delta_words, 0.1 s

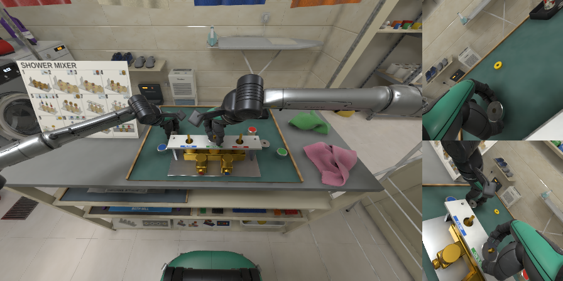R 11 334 322, 1 100 0, -44 0 90, 34, tips 16 20 124, 24 70 125, 7 69 125, -10 43 56, -22 42 51. L -163 423 428, 0 100 0, -12 0 -99, 38, tips 15 -20 125, 24 -72 125, 6 -73 125, -10 -40 66, -21 -39 59. Base. Head 1 39. Camera 450, 0 74 68, 100 0 0

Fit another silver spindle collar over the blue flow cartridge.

R down 5 open 1t500499500i500501500m500501500r501500500l501499501 L right 0 close 8t500496500i500505500m500505500r500500499l500500500 B500500500
